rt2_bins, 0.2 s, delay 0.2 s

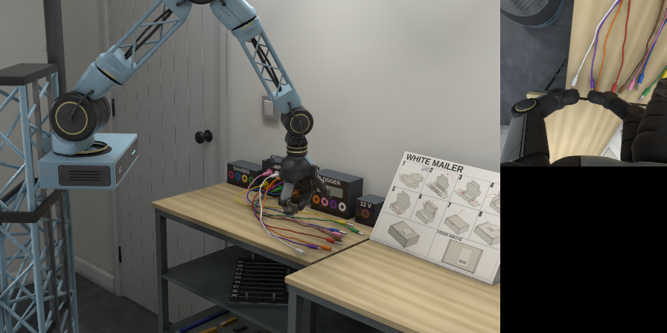R 674 40 124, 4 6 -100, 60 80 7, 12, tips 0 -19 158, 30 125 157, 0 17 160, -30 124 157. Base. Camera 548 -1797 757, -1 97 -26, 100 1 1

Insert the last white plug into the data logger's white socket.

0 128 123 100 127 129 98 234 128 128 128 128 128 128 128 128 128 128 128 128 128 128 128
